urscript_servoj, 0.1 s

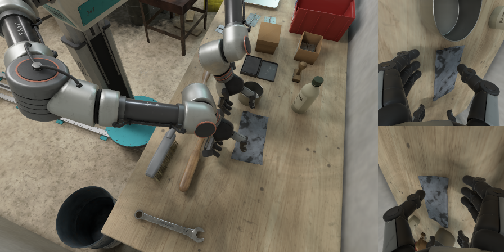R joints 90 30 -109 69 -98 44 29, 748 -176 56, 48 14 -86, -83 -25 -50, 67, tips 0 -39 145, 23 47 147, 0 45 147, -23 47 148. L joints 94 -1 -116 60 -105 64 86, 699 -11 56, 49 14 -86, 83 24 51, 69, tips 0 40 145, 23 -47 148, 0 -47 147, -23 -46 148. Torso joints 766. Base. Camera 810 -503 709, -29 42 -86, 83 55 -1
servoj([1.5683, 0.5254, -1.9080, 1.1968, -1.7040, 0.7730, 0.5018]) # right
rq_move(120) # right
set_thumb([0.000, -0.039, 0.145]) # right
set_index([0.023, 0.047, 0.147]) # right
set_middle([0.000, 0.045, 0.147]) # right
set_ring([-0.023, 0.047, 0.148]) # right
servoj([1.6403, -0.0245, -2.0271, 1.0439, -1.8344, 1.1196, 1.5076]) # left
rq_move(115) # left
set_thumb([0.000, 0.040, 0.145]) # left
set_index([0.023, -0.047, 0.148]) # left
set_middle([0.000, -0.047, 0.147]) # left
set_ring([-0.023, -0.046, 0.148]) # left
set_torso([0.766])
set_base([0.000, 0.000, 0.0000])

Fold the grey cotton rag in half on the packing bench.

servoj([1.6287, 0.5473, -1.8979, 1.2332, -1.6453, 0.8578, 0.4746]) # right
rq_move(132) # right
set_index([0.023, 0.039, 0.147]) # right
set_middle([0.000, 0.038, 0.147]) # right
set_ring([-0.023, 0.039, 0.147]) # right
servoj([1.6924, 0.0051, -1.9829, 1.0834, -1.7702, 1.1704, 1.4670]) # left
rq_move(130) # left
set_thumb([0.000, 0.040, 0.144]) # left
set_index([0.023, -0.039, 0.147]) # left
set_middle([0.000, -0.039, 0.146]) # left
set_ring([-0.023, -0.039, 0.147]) # left
set_torso([0.762])
